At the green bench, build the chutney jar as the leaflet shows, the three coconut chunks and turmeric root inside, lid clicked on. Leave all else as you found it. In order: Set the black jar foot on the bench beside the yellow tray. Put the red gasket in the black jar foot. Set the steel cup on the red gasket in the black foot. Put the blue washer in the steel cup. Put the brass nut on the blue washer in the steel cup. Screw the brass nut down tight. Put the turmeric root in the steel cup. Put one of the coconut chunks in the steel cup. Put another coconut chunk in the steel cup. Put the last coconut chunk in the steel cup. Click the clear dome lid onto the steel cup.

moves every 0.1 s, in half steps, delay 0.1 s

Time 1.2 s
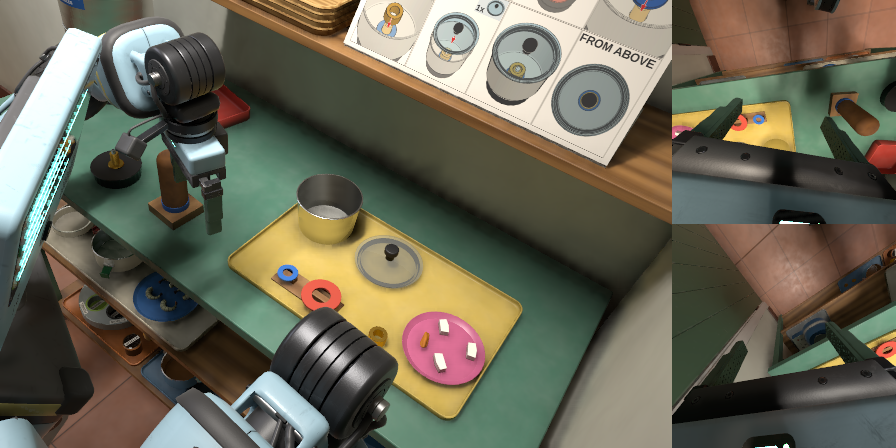C545 R510644304500600500448500585110e457611251 L465643398500600500446500584110e412624441

hold
B503499505
B511496519
B521492536
B530489551
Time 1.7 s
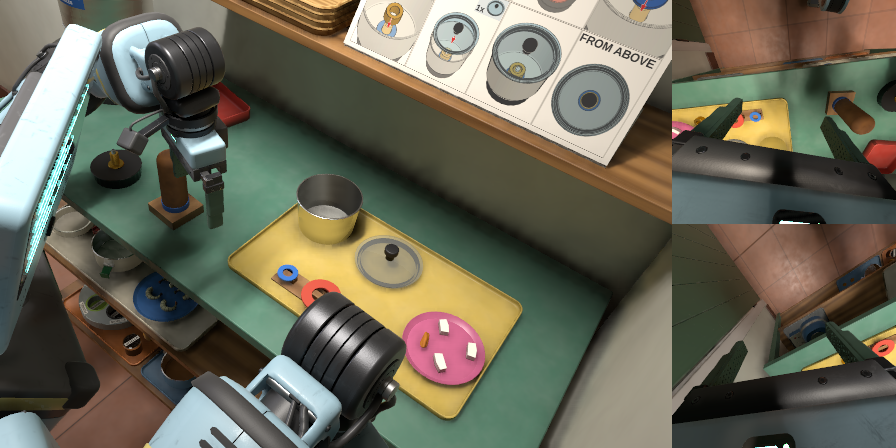C545 R513643310501600500444500583110e461611254 L465642403501600500443500582110e412624443

B536488560
B538488563
B536488561
B531489553
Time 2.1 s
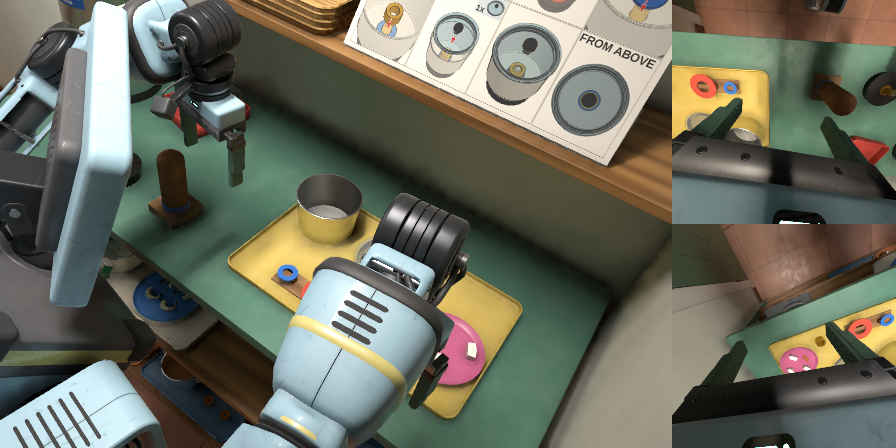C545 R531644342500600500430500572110e488612276 L467643425500600500429501570110e407624454

B523492540
B513495523
hold
hold
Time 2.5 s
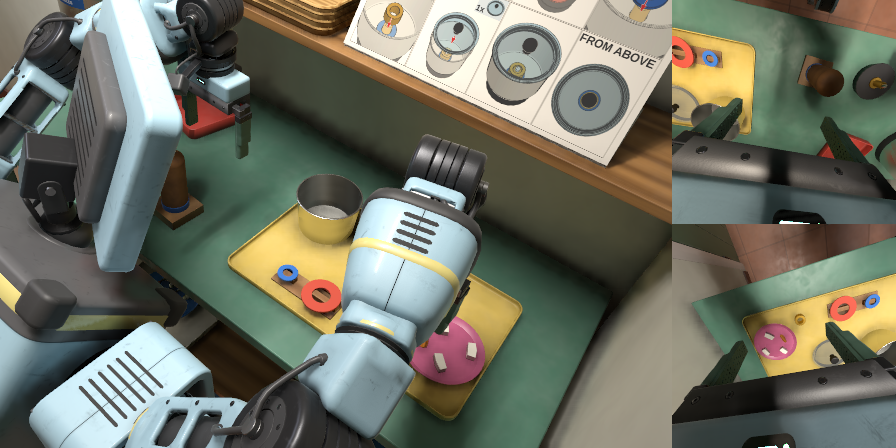C545 R538644363500600500423500564110e505611295 L466643438500600500422501563110e402624462

hold
hold
hold
hold
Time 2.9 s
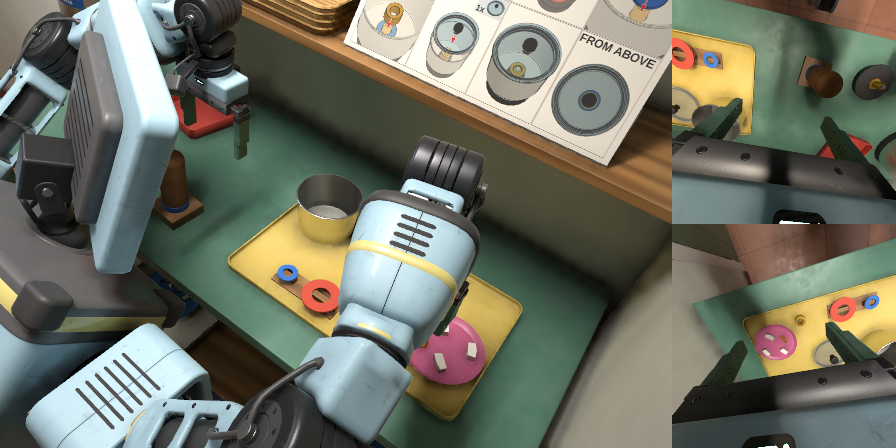C545 R538644361500600500423500564110e504611295 L466643437500600500422500563110e402624461

hold
L500502500
R500502500
Re501492497 Le499496503
Re502486495 Le497492504
Re503482494 Le496488505
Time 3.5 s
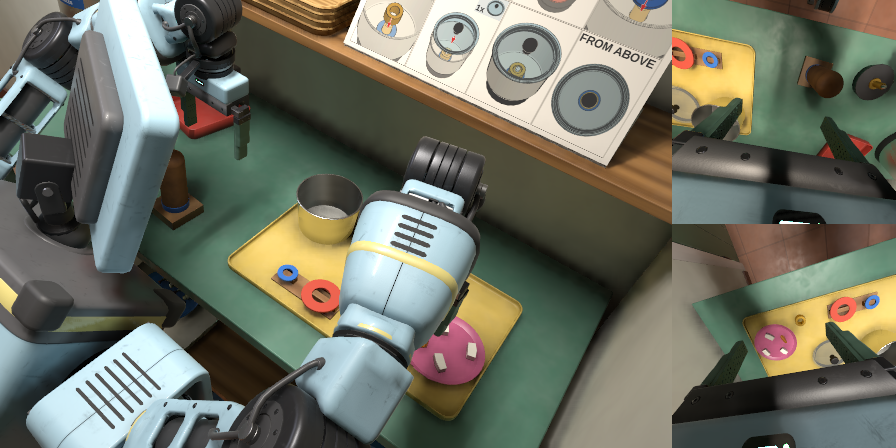C545 R538644362500600500423500564110e504611295 L466643438500600500422500563110e402624462

R501502502e503480494 Le494486506
Re503476494 L501502502e492484507
Re505474493 Le492482507
R500502500e504470491 L500502500e492480507
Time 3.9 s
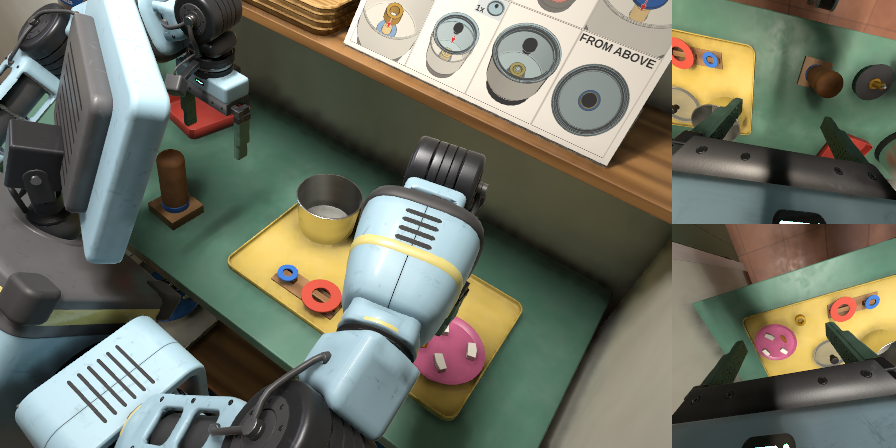C545 R538644362500600500423500564110e505606293 L466643438500600500422500563110e401621463

Re504468491 Le492478507
Re507466492 Le491478505
R498502501e505466493 Le491476505
Re506466494 Le493476504
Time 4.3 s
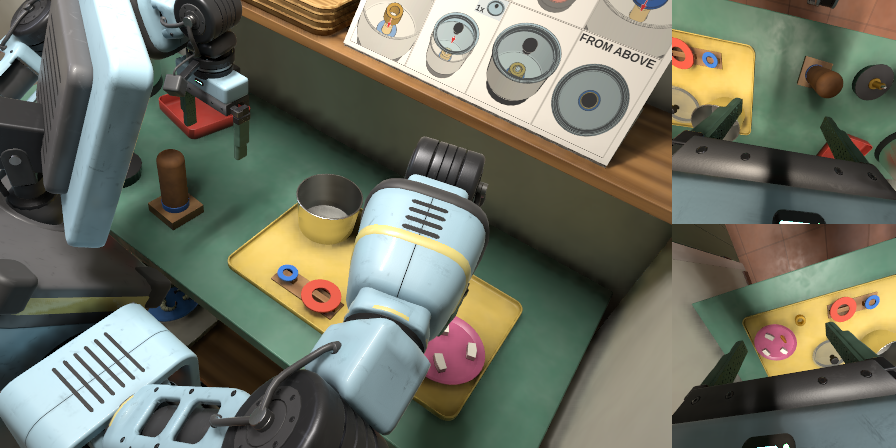C545 R538644362500600500423500564110e506600291 L466643438500600500422500563110e399616464

Re506466494 Le493476504
R500500500e506464494 Le492476502
Re505464497 Le492476502
Re505466497 Le494476501
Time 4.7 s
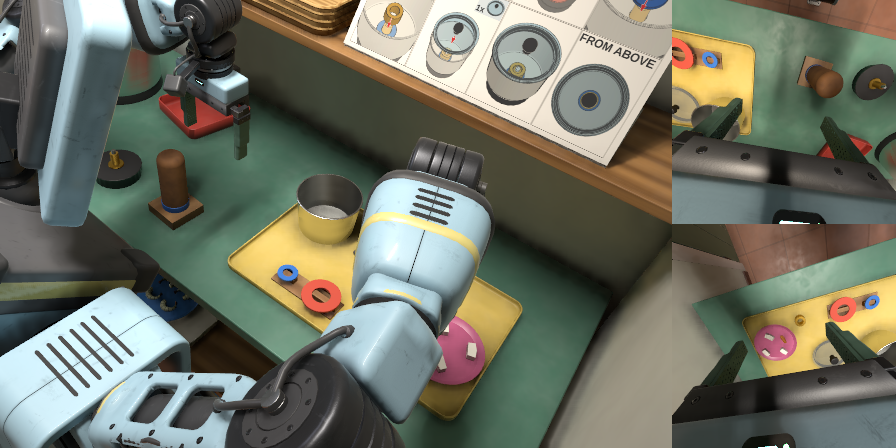C545 R538644362500600500423500564110e507592290 L466643438500600500422500563110e397611465

R500500500e505468497 L500500500e494476501
Re506468499 Le494478501
Re504468500 Le496478500
R500498500e504472500 L500500500e496480500
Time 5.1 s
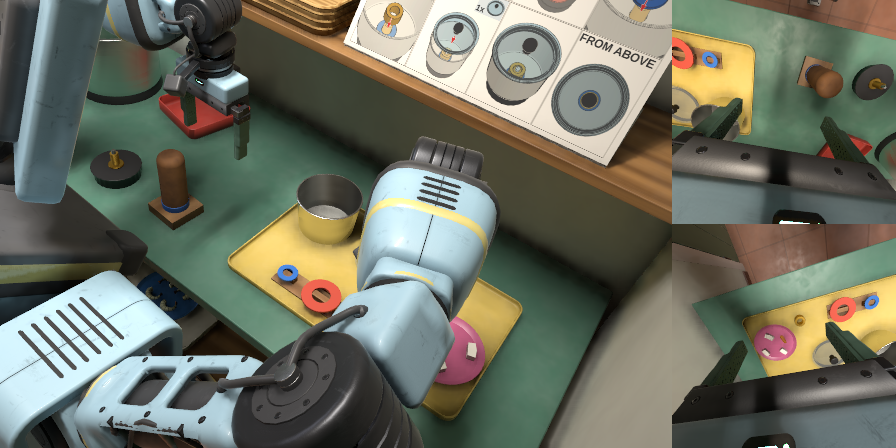C545 R538644361500600500423501564110e508584290 L466643438500600500422500563110e396605465

Re504478500 L500498500e497484499
Re503484501 Le498488501
R500498500
Re502492499 L500498500e498494501
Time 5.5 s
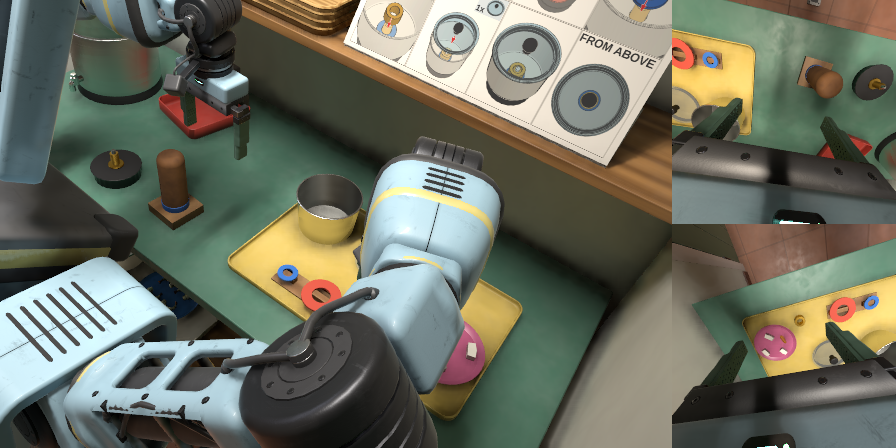C545 R538644361500600500423501564110e509579290 L466643438500600500422500563110e395602465

Le500496500
hold
hold
hold
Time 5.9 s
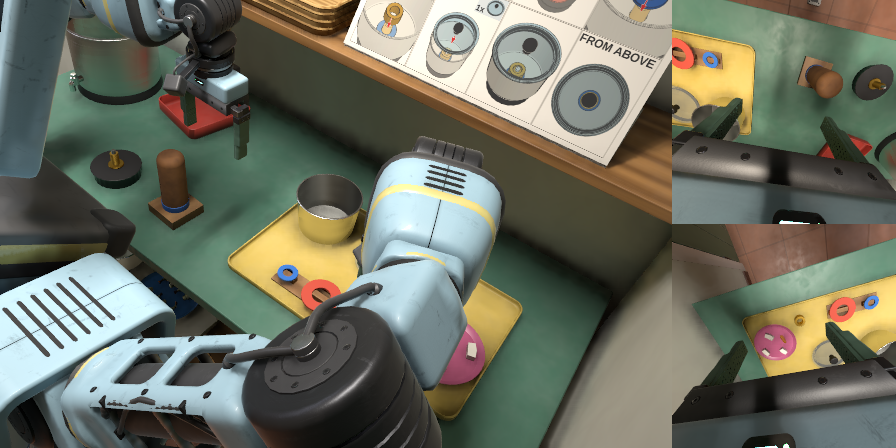C545 R538644361500600500423501564110e510578290 L466643438500600500422500563110e395601465

hold
hold
R503500494
R507500487503500501500
R507500480
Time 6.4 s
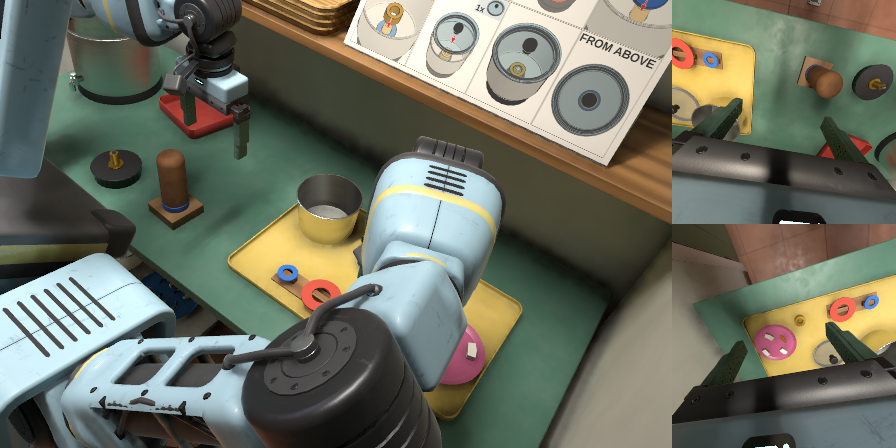C545 R538644361501600500423501564110e510579290 L466643438500600500422500563110e395601465

R509500475504498503500
R511502471505498502500
R514506467505498502500e497524465
R512510464505496504500
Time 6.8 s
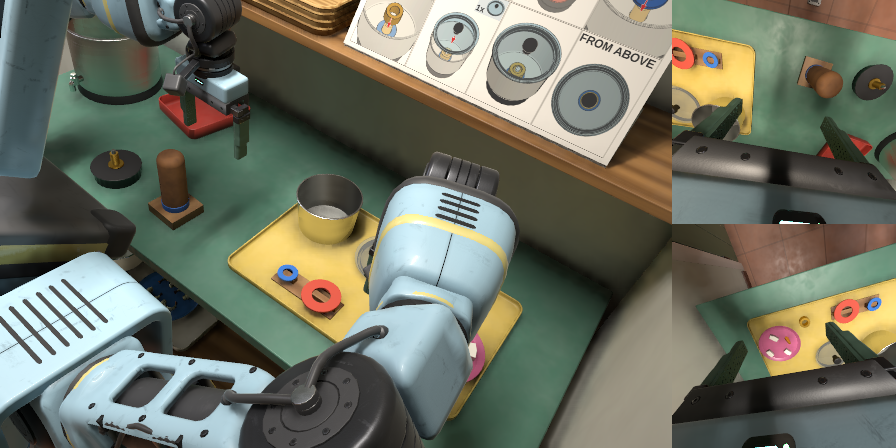C545 R540644356499600503423497564110e510583283 L466643438500600500422500563110e395601465

R510512465506496506500
R510518465507494505500
R507524467508490507500
R502530471508488507500e507562462
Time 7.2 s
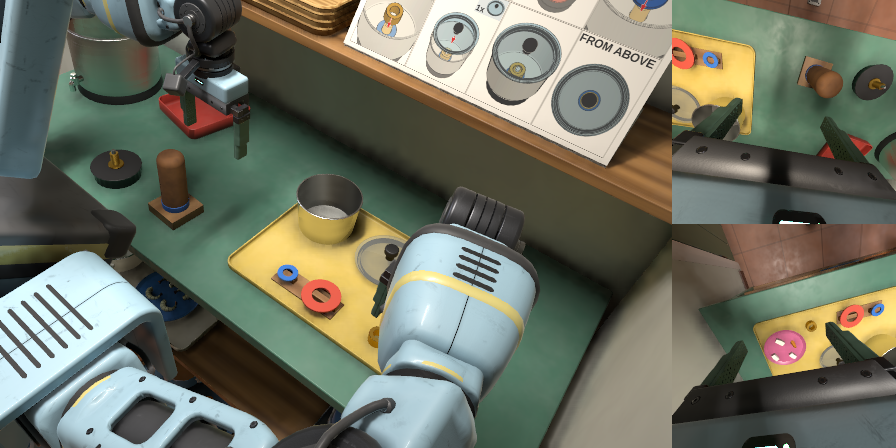C545 R543647348495600508421492561110e510591275 L466643438500600500422500563110e395601465

R500534479510486506500e509568467
R496536489511482508500e512572475
R492538498509478509500e514572483
R489542508509476509500e520578496
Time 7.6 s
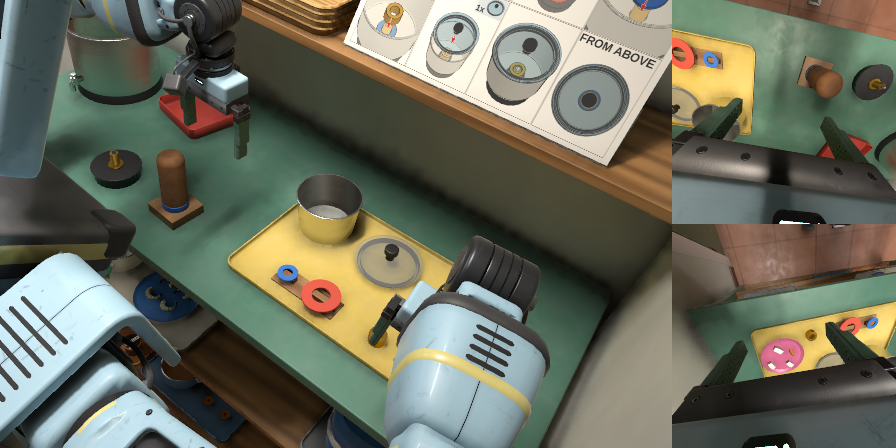C545 R543654342488598515416482551110e512605267 L466643438500600500422500563110e395601465

R486542519511472508500e523580505
R482540530510468506500e525576516
R478536539509464504500
R474530548510460501500e529568536 L500500500
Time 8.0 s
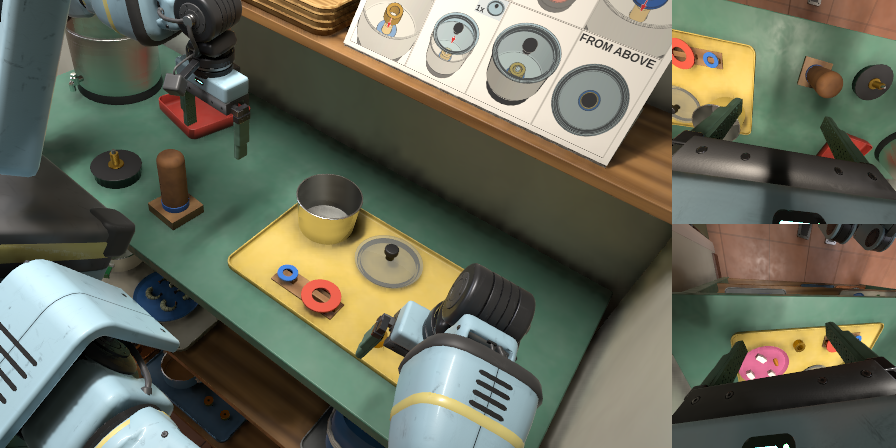C545 R540663346479596519408474531110e516622268 L466643438500600500422500563110e395601465

R473522558509458500500e532556546
R469518565508458498500
R467510573508452493500e535542568
R467502573507452492500e531530570
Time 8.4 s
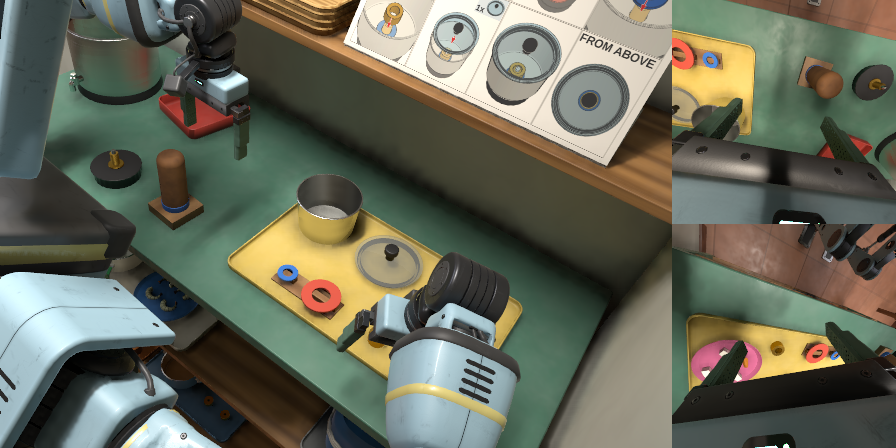C545 R534669357472594518404472500110e523635278 L466643437500600500422500563110e395602465

R468498566504454491500e528518571
R468492563502456487500e525510575
R470488562503458485500e522504573
R470484558501460486500e519494572
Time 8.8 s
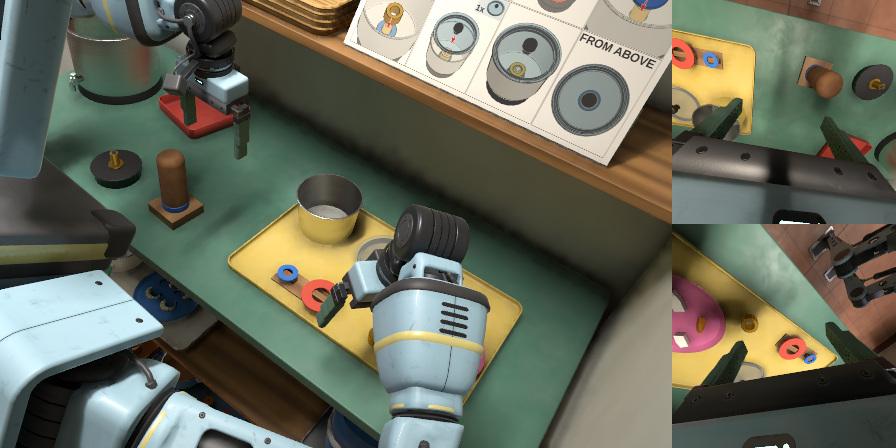C545 R527669372474596511408479465110e529640295 L466642437500600500422500563110e395601465

R473482551500462484500e515486569
R476480547499466482500e511482562
R477480542499468482500e508480557
R479480537498470483500e506478556
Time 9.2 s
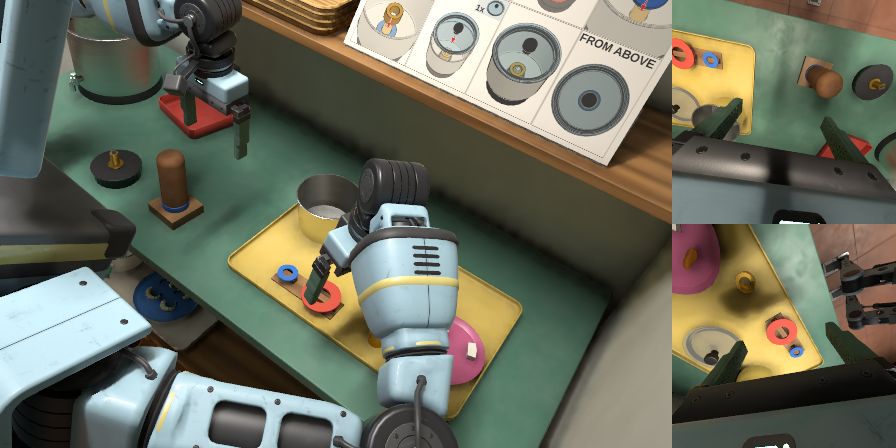C545 R521666384483598505420490440110e532637310 L466642438500600500422500563110e395601465

R482480530497474486500e504478548
R485482527498478488500e502480540
R488486520498484488500e500480530
R491488516499488489500e500482521
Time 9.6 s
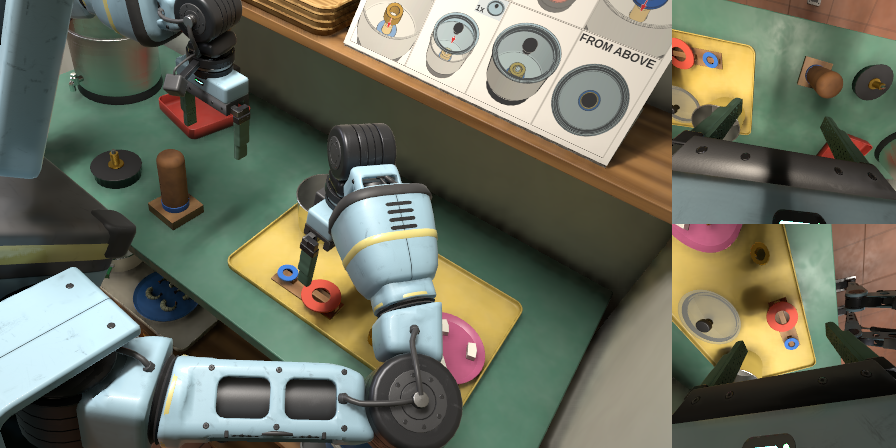C545 R517661391494600501434497425110e533633320 L466643438500600500422500563110e395601465

R492490511499490494500
R495494507500492496500
hold
hold
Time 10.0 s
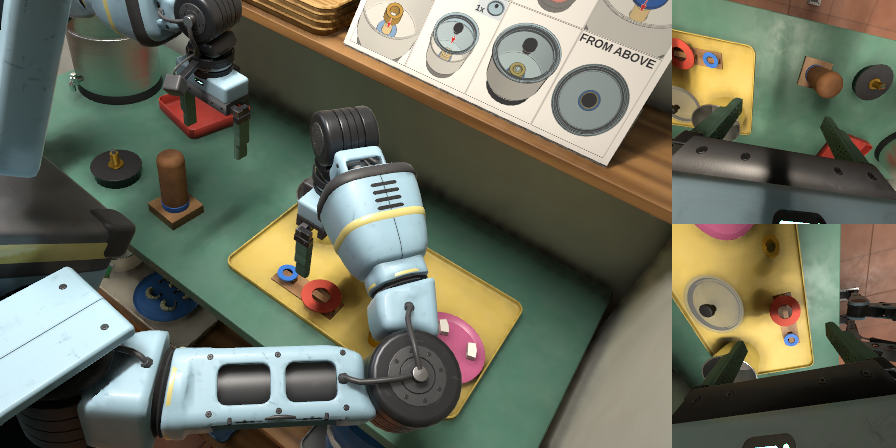C545 R515659394500600500440500420110e533630324 L466643438500600500422500563110e395601465

L496500502500500500493
L478504510
L457510521500500500487
L436516533
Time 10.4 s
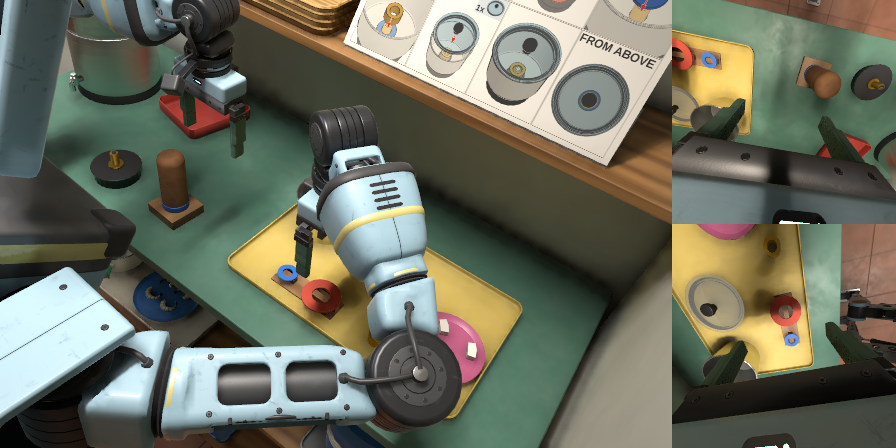C545 R516659394500600500440500420110e533630324 L464643438500600500422500563103e393601466

L421520539500500500488
L416520542e414512538
L414520543498500501489e411514533
L414522543e412520528
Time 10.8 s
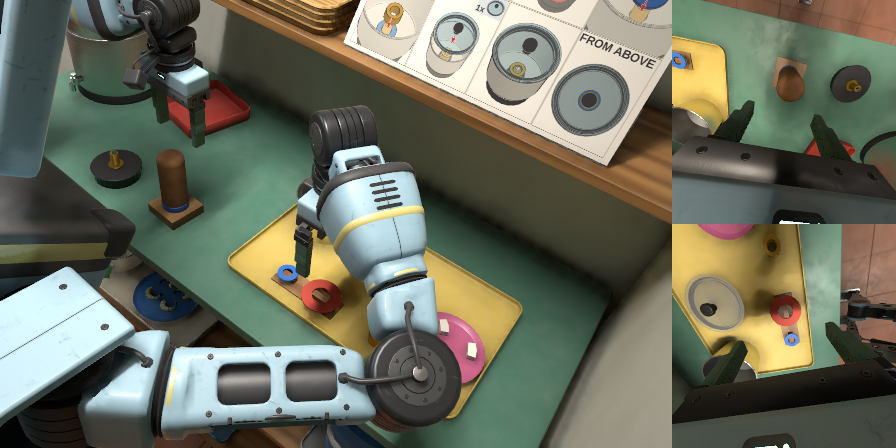C545 R515659394500600500440500420110e533630324 L448647446501600500422501563079e377604475

L414524543501500502493e411520521
L417530543501500502500e413524516
L422538541e411530512
L424548537e417534507
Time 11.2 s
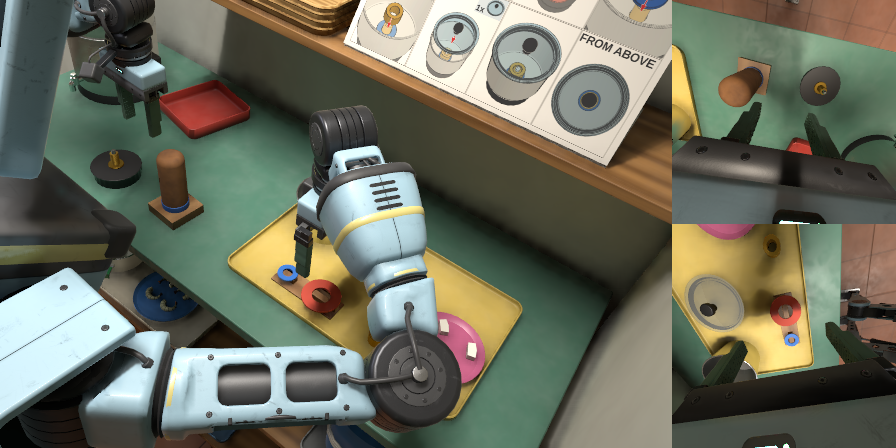C545 R515659394500600500440500420110e533630325 L429653455500600500422500563061e357609480

L433552532e426534502
L450544525
L466532517
L482514510
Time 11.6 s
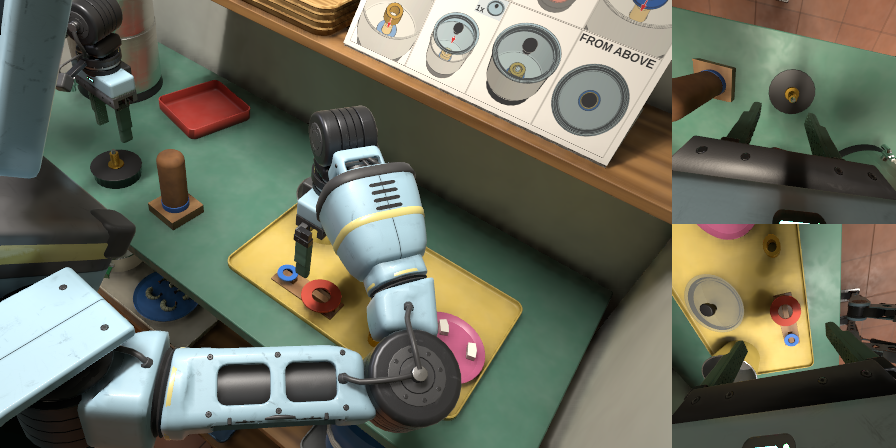C545 R515659394500600500440500420110e533630324 L415663462500600500422500563061e340616480

hold
L500500500
hold
hold
L500520500500500500489
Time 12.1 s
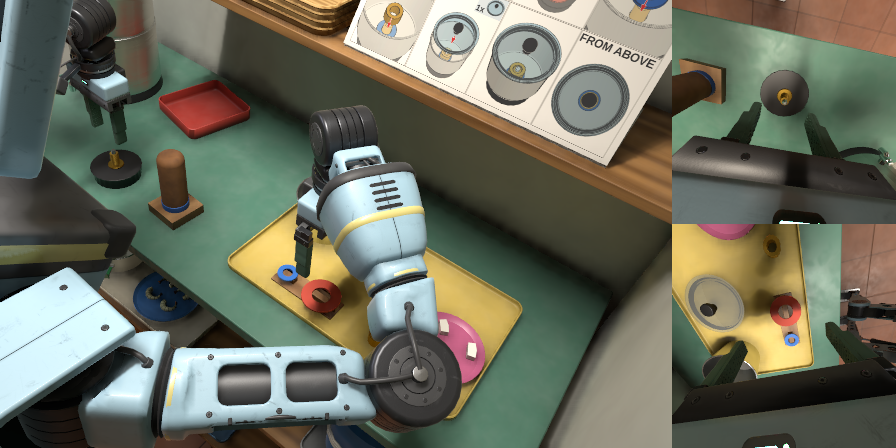C545 R516659394500600500440500420110e533630325 L412665464500600500422500563061e338618480

L499538503500500500480
L499550503
L499552503500500500490
L500546500
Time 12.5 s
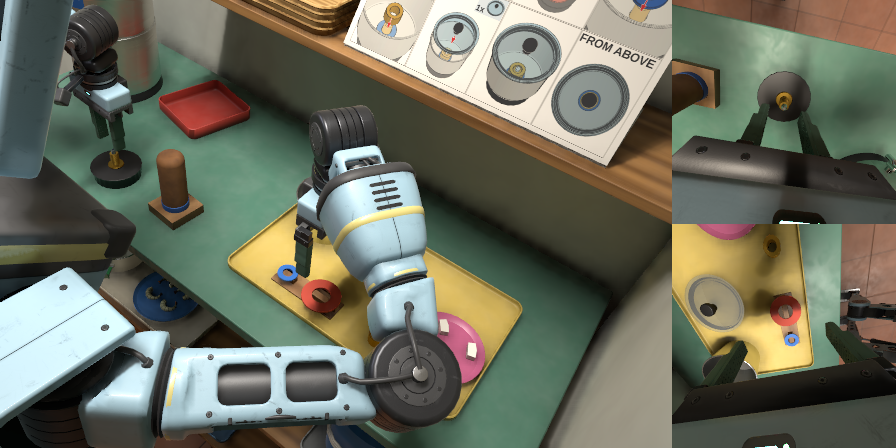C545 R515659394500600500440500420110e533630325 L412672464500600500422500563041e337621480

L500538500500500500496e498510501
L500532500
L500526500
L500516500
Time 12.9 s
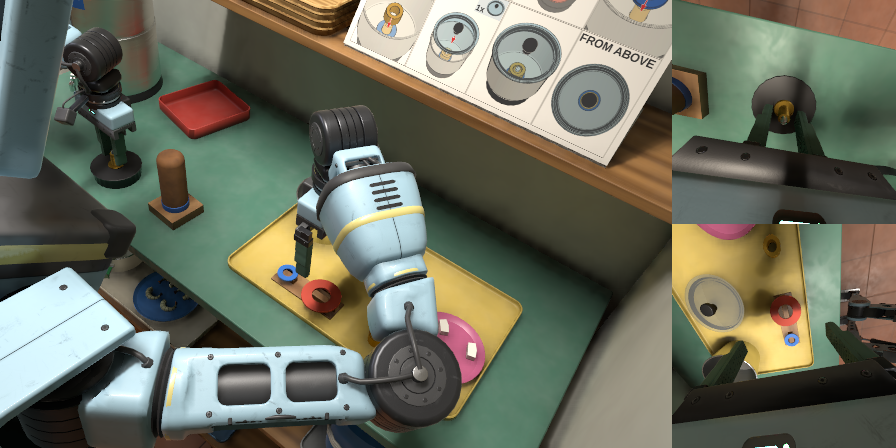C545 R515659394500600500440500420110e533630325 L412681464500600500422500563032e337624481

hold
hold
L500500500500500500475
hold
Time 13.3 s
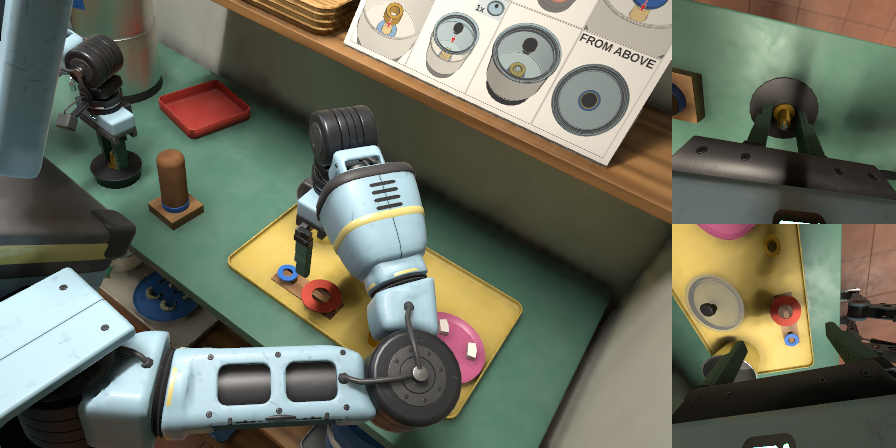C545 R515659394500600500440500420110e533630325 L412683464500600500422500563032e337625481

hold
hold
L501496502
L505474502
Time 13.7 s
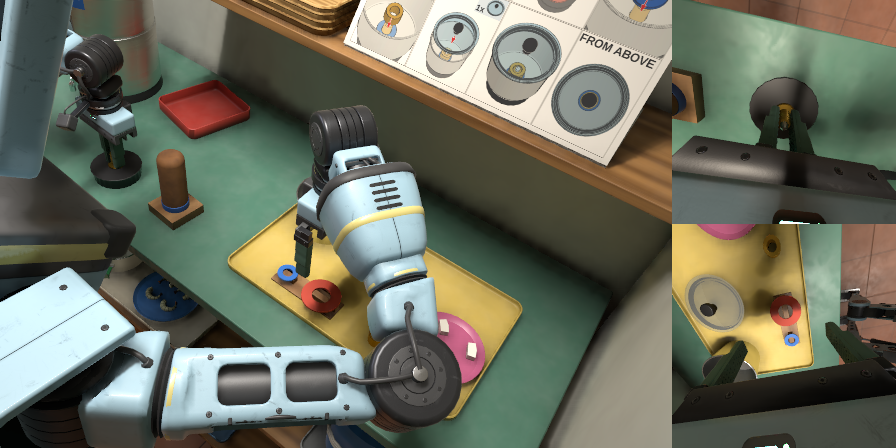C545 R515659394500600500440500420110e533630325 L412683464500600500422500563014e337625481

L518452504
L551458513
L585476522
L603490526e598488503
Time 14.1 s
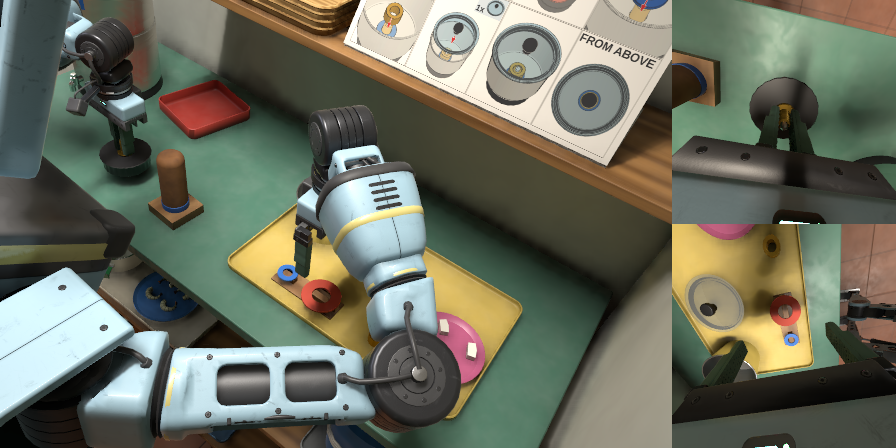C545 R515659394500600500440500420110e533630325 L420675466500600500422500563014e342622481

L606498522e597490497
L604500511e602492490
L605500497
L603500475
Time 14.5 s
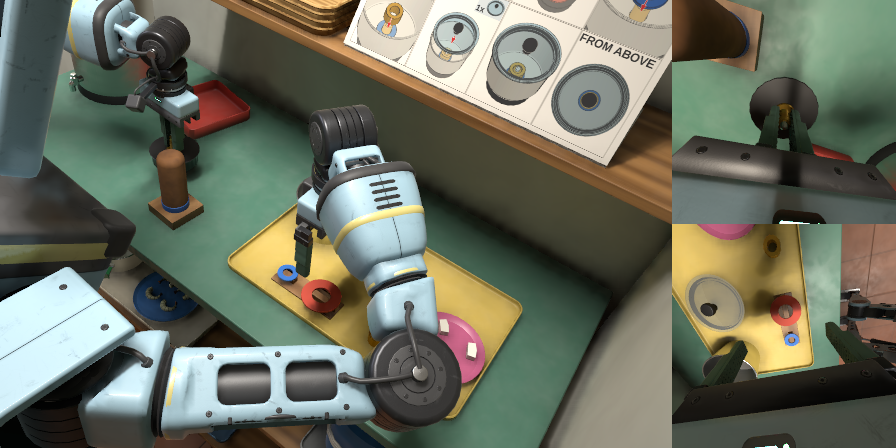C545 R515659394500600500440500420110e533630325 L443675470499600499422500563014e364621481

R500502500500500500493 L597500456
R500516500e501494493 L591502441
R499536498500500500481e500494488 L584504433
R499552498e500504484 L575506425
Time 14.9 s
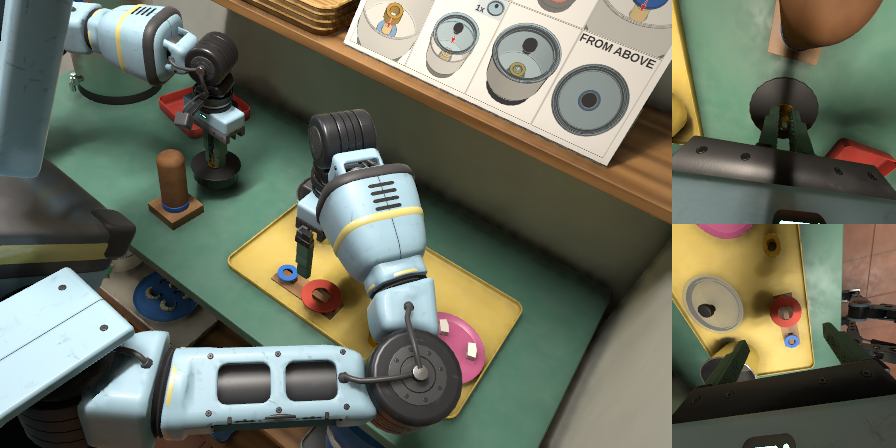C545 R515662394500600500440500420096e533630324 L464675460499600500422500563014e386621475

R500560500500500500495 L564510421
R500552500 L546510434
R499538498 L530510451
R499518498 L516504475
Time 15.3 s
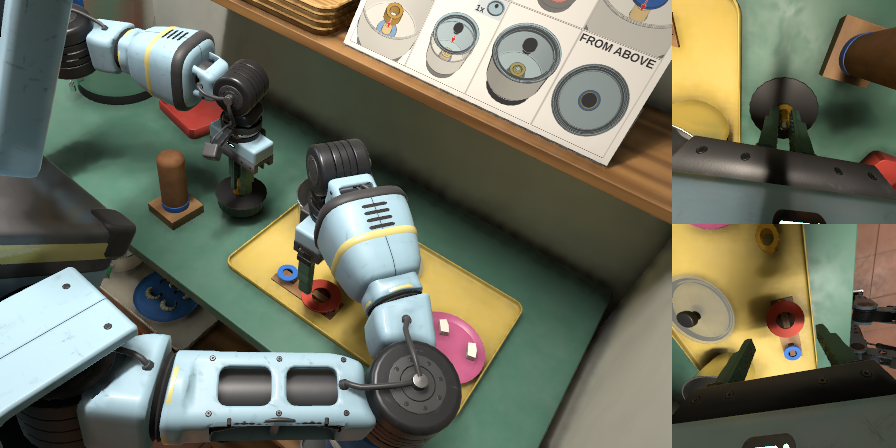C545 R516674394500600500440500420085e533632322 L476677445500600500422500563014e401622466

hold
hold
hold
hold
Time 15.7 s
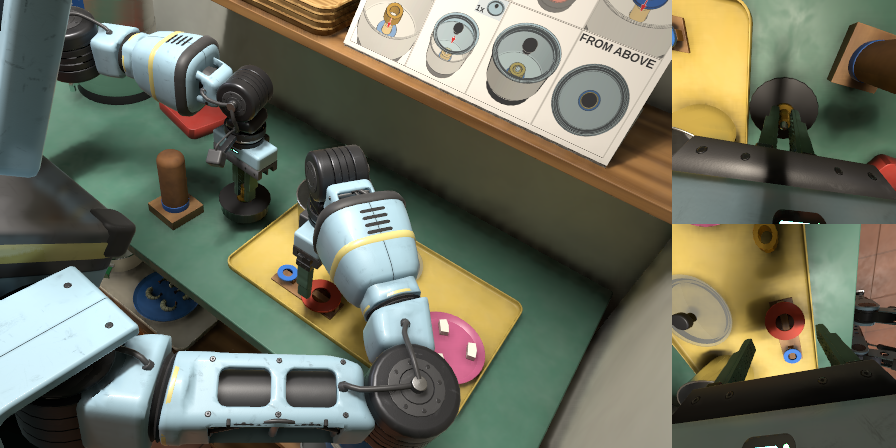C545 R515675394500600500440500420085e533634321 L477678443500600500422500563014e404622464

R502516499
R504534495501500502497 L500500500
R503544494 L500510500
R502544495 L497522499
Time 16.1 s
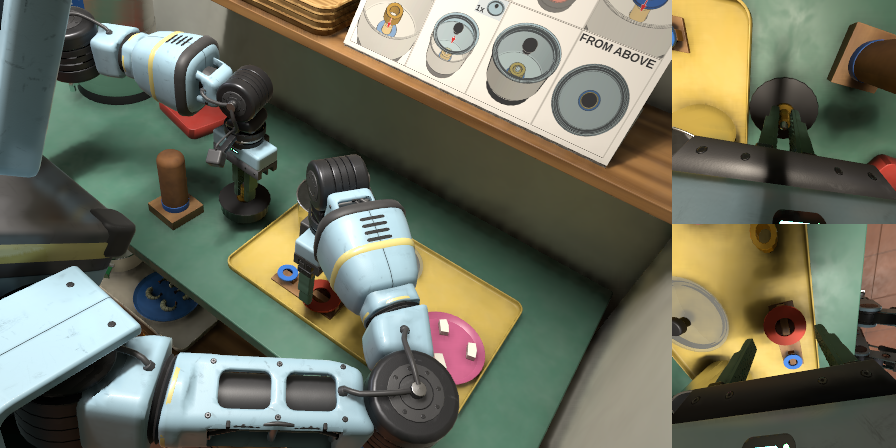C545 R516680393500600500440500420082e533635320 L478678443500600500422500563014e404622464

R501538497 L497526499
R500526500 L498522501
R500512500 L500512500
hold
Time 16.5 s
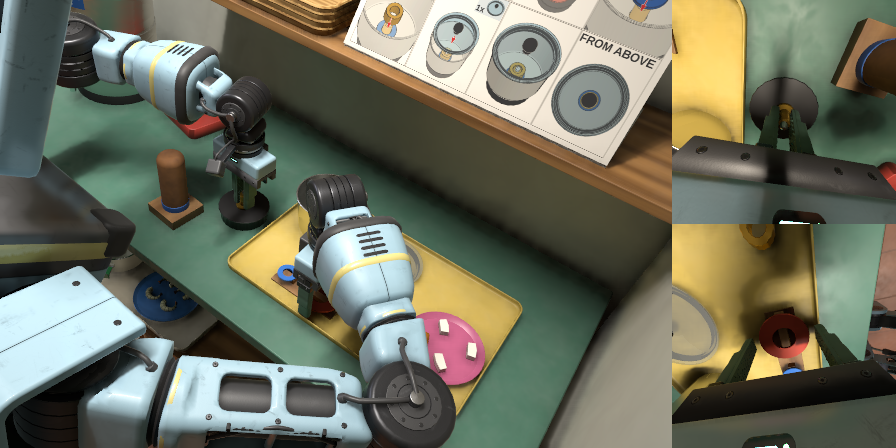C545 R516687393500600500440500420082e533639318 L477683443500600500422500563014e403625465

R500500500 L500502500
R500500500500500500481 L500504500500500500519
hold
hold
hold
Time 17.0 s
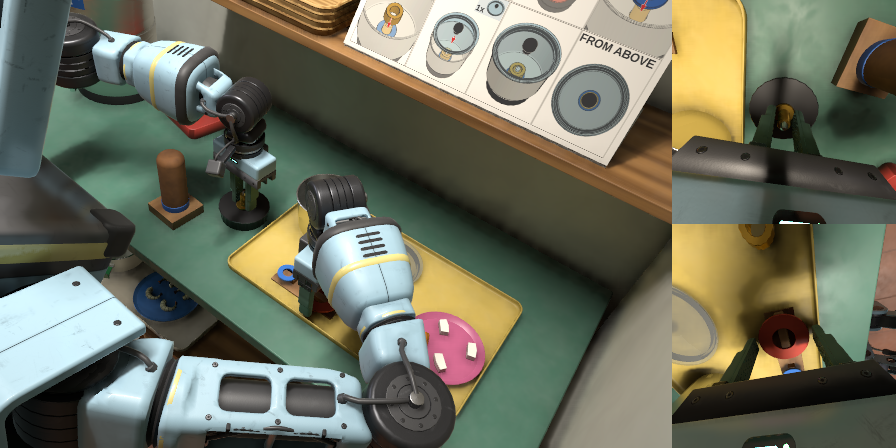C545 R516687393500600500440500420068e533639318 L477683443500600500422500563031e404625465

hold
R500500500500500500495
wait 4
R497476506 L500472500
R488454516 L498442501
R468452541 L486424512
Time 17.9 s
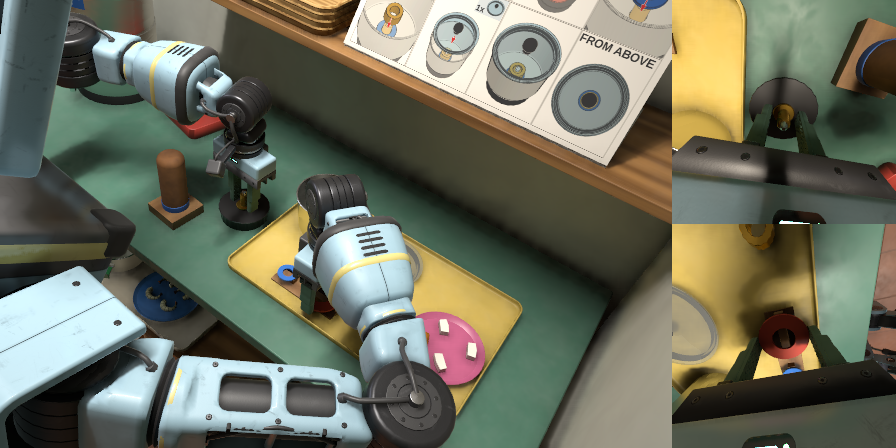C545 R516685393500600500440500420067e533638319 L477681443500600500422500563033e403624465

R448462567e494482585 L469424526500500500503
R440466581 L445450546
R439470579 L426482561
R437476580 L417498569e411494546
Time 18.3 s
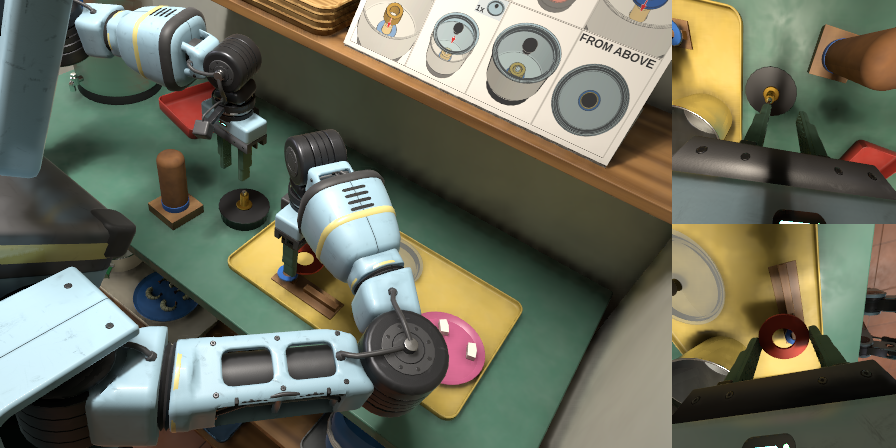C545 R506676406500600500440500420067e531634335 L470667449500600500422500563036e396617469

R435480581 L414500568
R437488580e461486592 L416500567
R438496582e455486589 L417500569500500500503
R436502583e449492585 L417502569
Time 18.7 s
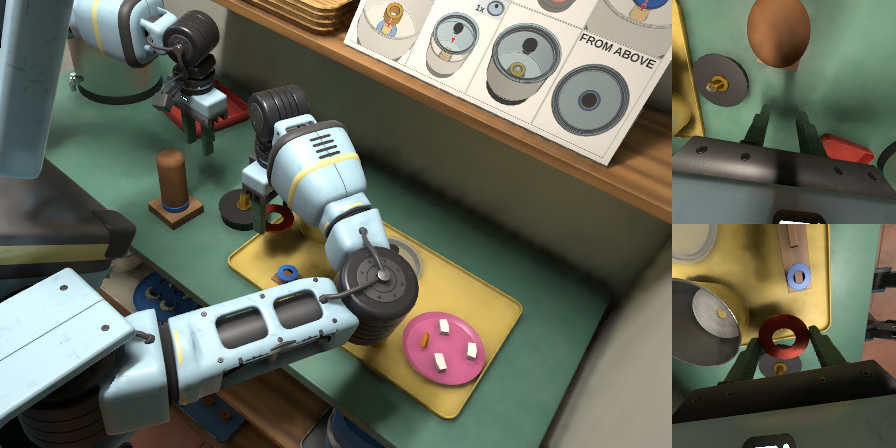C545 R492672424500600500440499420067e524632356 L452666463500600500422500563036e376617478

R439502579 L416502567
R451500564 L418500566
R467500543 L421500564
R482500521 L435500552
